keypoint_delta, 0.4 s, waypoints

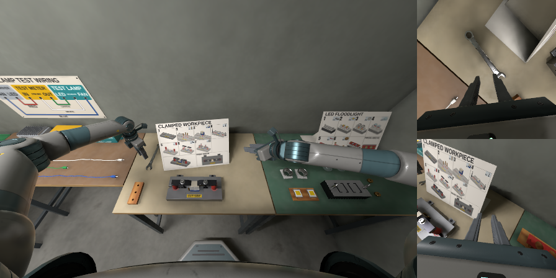R 211 567 444, -36 70 61, 86 0 50, 28. L -411 722 508, 1 100 0, 82 -1 -58, 38. Base. Head 0 48. Camera 794, 0 75 67, 100 0 0

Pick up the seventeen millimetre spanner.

R500500500500500500500500500 L515505529507499516490499481 B500500500
